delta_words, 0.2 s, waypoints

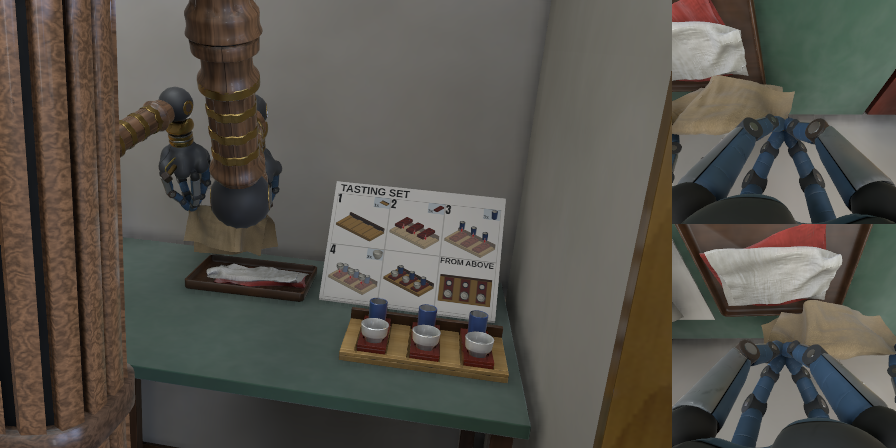R -173 445 1590, 6 94 34, -58 -25 78, 8, tips 0 -13 180, 8 -2 180, 0 14 179, -9 1 178. L -355 445 1623, 6 94 33, -81 24 -54, 2, tips 0 10 180, 11 2 180, -1 -11 180, -11 -1 181. Base. Camera 617, 2 28 96, 100 -6 0

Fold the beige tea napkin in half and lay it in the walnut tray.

R right 23 down 1 away 6 tipaway 1 tipright 1 close 8t500517490i479502486m500481489r518499488 L right 23 away 5 tipaway 1 tipright 1 close 2t500484491i478498487m501522487r524502485 B500500500
